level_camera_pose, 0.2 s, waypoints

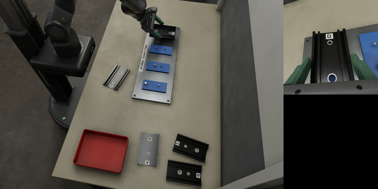R 105 854 907, 70 71 4, -15 21 -97, 79. Base. Camera 929, 0 87 50, 100 0 0
R526714477570571504485521403079 B500500500

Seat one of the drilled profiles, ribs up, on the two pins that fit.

R528714480570572497484512402060 B501499500
